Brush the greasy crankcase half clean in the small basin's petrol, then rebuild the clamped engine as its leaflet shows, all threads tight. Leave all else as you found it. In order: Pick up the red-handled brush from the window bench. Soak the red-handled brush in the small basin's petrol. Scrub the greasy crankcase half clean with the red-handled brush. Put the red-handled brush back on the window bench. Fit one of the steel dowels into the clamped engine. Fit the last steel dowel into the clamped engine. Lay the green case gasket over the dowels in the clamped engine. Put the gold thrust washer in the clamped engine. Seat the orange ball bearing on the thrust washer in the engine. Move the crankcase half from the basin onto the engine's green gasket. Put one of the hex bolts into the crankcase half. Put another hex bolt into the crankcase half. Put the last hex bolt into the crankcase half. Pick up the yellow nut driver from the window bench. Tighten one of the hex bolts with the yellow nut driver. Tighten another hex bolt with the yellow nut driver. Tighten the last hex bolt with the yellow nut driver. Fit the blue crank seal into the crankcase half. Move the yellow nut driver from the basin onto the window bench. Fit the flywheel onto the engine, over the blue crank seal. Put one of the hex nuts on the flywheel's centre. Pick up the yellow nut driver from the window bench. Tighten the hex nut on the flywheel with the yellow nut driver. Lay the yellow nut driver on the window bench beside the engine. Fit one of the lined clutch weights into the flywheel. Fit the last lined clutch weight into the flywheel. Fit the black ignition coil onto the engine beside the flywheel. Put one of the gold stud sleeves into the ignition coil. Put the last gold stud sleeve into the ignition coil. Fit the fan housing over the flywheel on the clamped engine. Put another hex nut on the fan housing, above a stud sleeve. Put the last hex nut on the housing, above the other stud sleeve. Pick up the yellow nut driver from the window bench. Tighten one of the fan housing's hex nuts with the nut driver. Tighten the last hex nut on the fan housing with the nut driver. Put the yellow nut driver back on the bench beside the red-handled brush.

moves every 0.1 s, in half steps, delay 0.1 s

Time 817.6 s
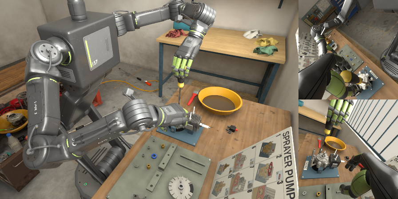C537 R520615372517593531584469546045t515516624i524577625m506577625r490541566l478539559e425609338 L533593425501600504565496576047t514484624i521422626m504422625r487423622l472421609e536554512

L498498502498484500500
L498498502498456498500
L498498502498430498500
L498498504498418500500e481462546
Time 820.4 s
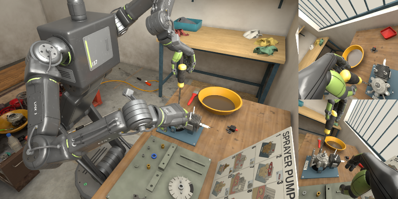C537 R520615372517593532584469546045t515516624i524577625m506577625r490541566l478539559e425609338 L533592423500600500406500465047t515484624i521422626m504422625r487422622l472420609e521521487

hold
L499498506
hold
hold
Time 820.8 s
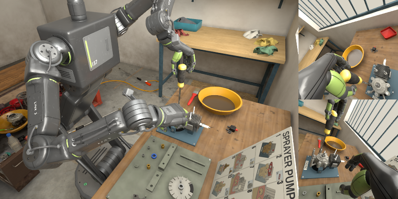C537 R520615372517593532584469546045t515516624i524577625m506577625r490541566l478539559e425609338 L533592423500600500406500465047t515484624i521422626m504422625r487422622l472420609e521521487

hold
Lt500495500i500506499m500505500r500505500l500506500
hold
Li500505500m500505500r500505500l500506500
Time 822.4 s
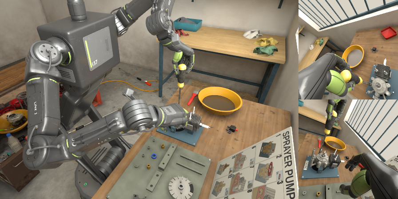C537 R520615372517593532584469546045t515516624i524577625m506577625r490541566l478539559e425609338 L533593423500600500406500465022t515472623i521435625m503435625r487440622l473438609e521521487

Lt503474490i500517494m501511496
Lm500512496
hold
hold
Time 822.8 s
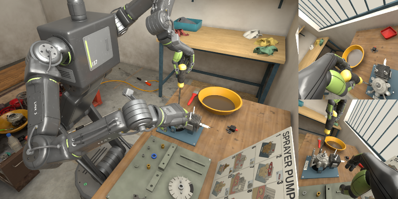C537 R520615372517593532584469546045t515516624i524577625m506577625r490541566l478539559e425609338 L533592423501600500406500465022t515472624i522435625m504435625r487440622l472439609e521520487

L500498502500508500500
L500498502500516500500
L498498504500518500500e501496514
L498498504500516500500
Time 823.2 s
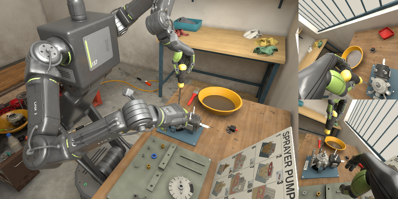C537 R520615372517593532584469546045t515516624i524577625m506577625r490541566l478539559e425609338 L533592423501600500404501471022t515472624i522435625m504435626r487440622l472439609e521521488

L500498504500510500500
hold
L498498502
L498498502
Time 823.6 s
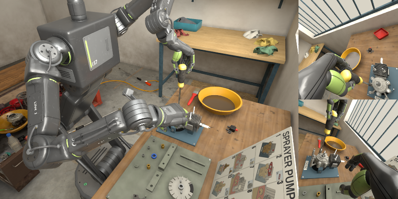C537 R520615372517593532584469546045t515516624i524577625m506577625r490541566l478539559e425609338 L533592424501600500402501479022t515472624i522435625m504435626r487440622l472439609e521520490

hold
hold
L498498504498508500500
L498498504498516500500
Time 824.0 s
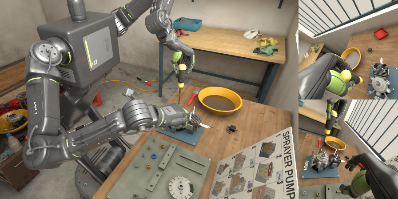C537 R520615372517593532584469546045t515516624i524577625m506577625r490541566l478539559e425609338 L533592423501600500402501478022t515472624i522435625m504435626r487440622l472439609e521520490

L500498502500518500500
L500498502500516500500t501469488i498519493m501512495
L498498502500510500500t501465485i498522492m501513494
Lt501462482i499524491m501514494
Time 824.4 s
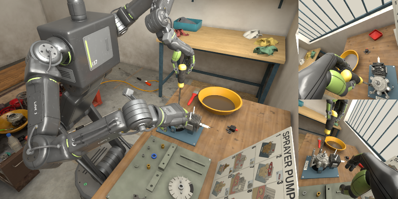C537 R520615372517593532584469546045t515516624i524577625m506577625r490541566l478539559e425609338 L533592423501600500400501490022t517472624i521434625m503436625r487440622l472439609e522521493

hold
Lt501462483
L500498504500502500500
L500498504500510500500
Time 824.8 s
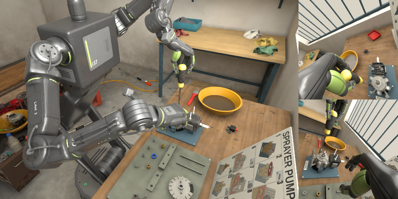C537 R520615372517593532584469546045t515516624i524577625m506577625r490541566l478539559e425609338 L533592423501600500400501492022t517472624i520434625m503436625r487440622l472439609e522521493

L498498504498518500500
L498498504498518500500t499463483
L498498502500516500500
L500498502500510500500
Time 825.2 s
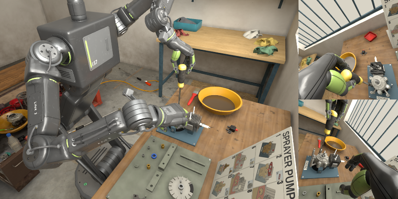C537 R520615372517593532584469546045t515516624i524577625m506577625r490541566l478539559e425609338 L533592423501600500400501501022t518472624i520433626m503436625r487440622l472439609e523521496

hold
L498498502500502500500t496463483i501526490
hold
hold
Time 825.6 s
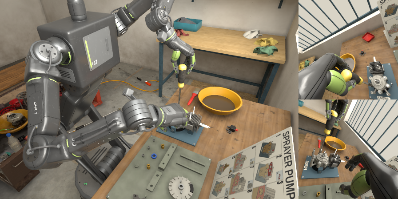C537 R520615372517593532584469546045t515516624i524577625m506577625r490541566l478539559e425609338 L533592423501600500400501505022t519472624i521433626m503437625r487440622l472439609e523522497

Lt496463483i496523491
L498498502500506500500
L498498502500514500500
L498498504500520500500
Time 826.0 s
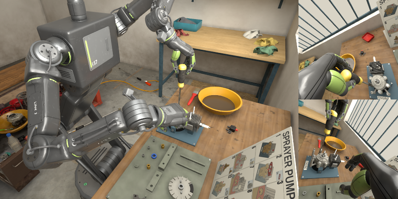C537 R520615372517593532584469546045t515516624i524577625m506577625r490541566l478539559e425609338 L533592423501600500400501507021t517471624i522435625m503436625r487440622l472439609e523522497

L500498504498520500500e502502520
L500498502498514500500t495464483i498524490m503515493
L498498504
hold
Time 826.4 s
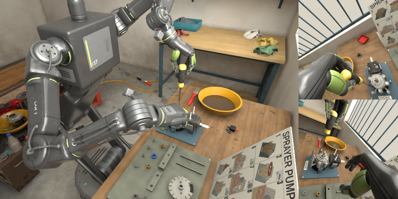C537 R520615372517593532584469546045t515516624i524577625m506577625r490541566l478539559e425609338 L533592423501600500402501519021t518471624i521434626m503436625r487440622l472439609e524522501

hold
L498498502500512500500
L498498502500520500500
L500498502500520500500t494464483m502515493
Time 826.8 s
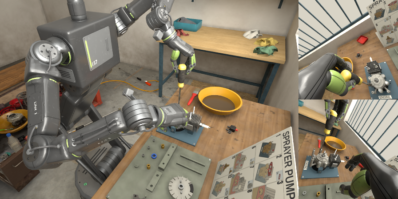C537 R520615372517593532584469546045t515516624i524577625m506577625r490541566l478539559e425609338 L533592423501600500402501522021t517471624i520434625m503436625r487440622l472439609e524522502

L500498504500516500500
L498498504500510500500
hold
Lt493464483
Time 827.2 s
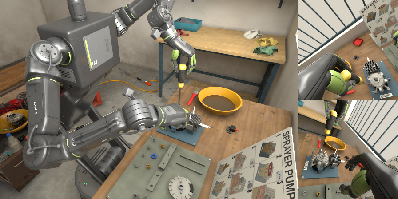C537 R520615372517593532584469546045t515516624i524577625m506577625r490541566l478539559e425609338 L533592424501600500405501532021t517471624i520434625m503436625r487440622l472439609e525524505

hold
L498498502500504500500
L498498502500512502500
L498498502500518502500t492464483
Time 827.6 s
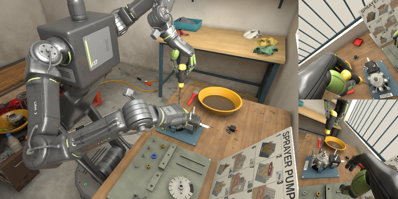C537 R520615372517593532584469546045t515516624i524577625m506577625r490541566l478539559e425609338 L533592423501600500406501533021t517471624i520434625m503436625r487440622l472439609e525524505

L500498504498520500500
L498498504498518500500
L498498502500512500500
hold
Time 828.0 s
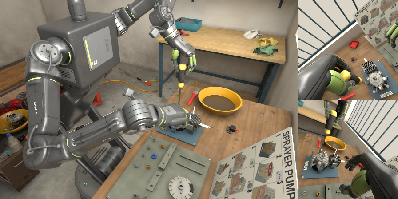C537 R520615372517593532584469546045t515516624i524577625m506577625r490541566l478539559e425609338 L533592423501600499410501544021t516471624i518434625m504435626r487440622l472439609e526526509

L498498502
hold
L498498504500504500500
L498498504500510500500
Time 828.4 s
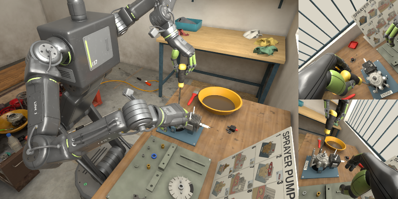C537 R520615372517593532584469546045t515516624i524577625m506577625r490541566l478539559e425609338 L533592423501600500411501545021t516471624i518434625m504435626r487440622l472439609e526526509

L498498502500518500500
L498498502500522500500
L500498504498520500500
Li503525490
